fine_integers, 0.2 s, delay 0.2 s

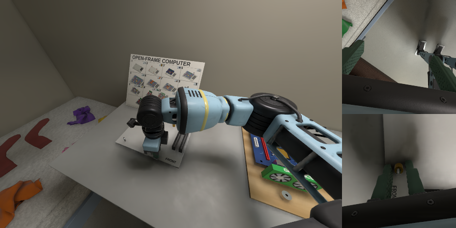R 472 -1 24, 0 0 -100, 96 -29 0, 22. L 358 460 102, -1 0 -100, 0 -100 0, 110. Base. Camera 222 -14 437, 74 -13 -66, -17 -99 0
47191,-144,2436,25251,18645,-12,2244,35794,46021,10235,31383,-5,-114,11000,0,0,0

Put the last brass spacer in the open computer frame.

47155,-232,4234,25259,18651,-21,2244,35788,46021,10245,31383,-5,-112,11000,-1,-6,0
